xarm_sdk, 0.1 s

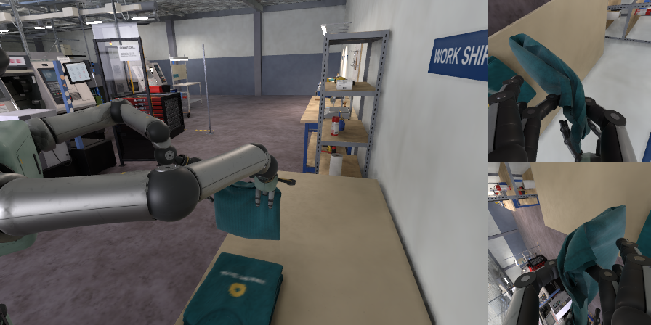R 807 -109 390, 48 61 -63, -49 -41 -77, 3, tips 0 -13 143, 23 78 145, 0 8 144, -23 78 145. L 672 46 386, 77 -1 -63, 63 13 77, 3, tips 0 14 143, 23 -78 145, 0 -6 143, -23 -77 145. Base. Camera 290 -812 822, 48 80 -36, 85 -52 -3
right.set_servo_cartesian([806.9, -109.4, 389.8, -129.4, 5.6, -43.2])
right.set_gripper_position(17)
right.move_thumb(0.0, -12.7, 143.2)
right.move_index(23.0, 78.0, 144.9)
right.move_middle(0.0, 7.5, 143.9)
right.move_ring(-23.0, 77.7, 144.9)
left.set_servo_cartesian([671.7, 46.0, 385.8, 129.6, 6.3, 94.5])
left.set_gripper_position(17)
left.move_thumb(0.0, 14.0, 142.8)
left.move_index(23.0, -77.7, 145.4)
left.move_middle(0.0, -6.2, 142.5)
left.move_ring(-23.0, -77.4, 145.1)
base.move(0.0, 0.0, 0.0)

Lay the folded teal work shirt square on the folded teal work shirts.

right.set_servo_cartesian([807.3, -120.3, 373.5, -130.1, 5.9, -43.2])
right.set_gripper_position(0)
right.move_thumb(0.0, 13.5, 128.0)
right.move_index(23.0, 77.7, 145.0)
right.move_middle(0.0, -29.5, 116.9)
right.move_ring(-23.0, 77.8, 144.8)
left.set_servo_cartesian([672.2, 36.2, 369.7, 130.3, 6.5, 94.5])
left.set_gripper_position(0)
left.move_thumb(0.0, -11.4, 128.8)
left.move_index(23.0, -77.4, 145.5)
left.move_middle(0.0, 27.9, 119.2)
left.move_ring(-23.0, -78.0, 144.9)
base.move(0.1, 0.2, 0.0)
